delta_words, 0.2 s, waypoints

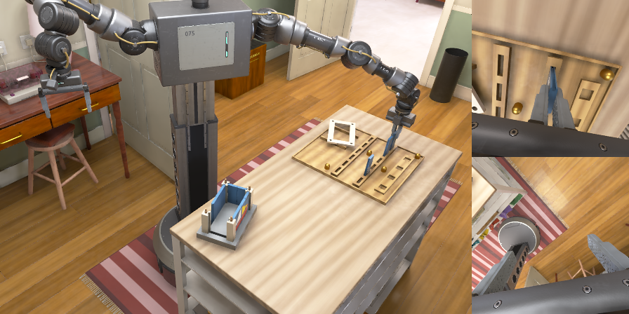R -498 696 1128, 0 100 0, -95 0 -32, 110. L 747 1047 1562, 0 100 0, 76 0 -65, 8. Base. Camera 1141, 2 61 79, 100 -3 0

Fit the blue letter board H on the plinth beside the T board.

R right 0 L right 1 up 32 tipaway 0 close 8 B500500500
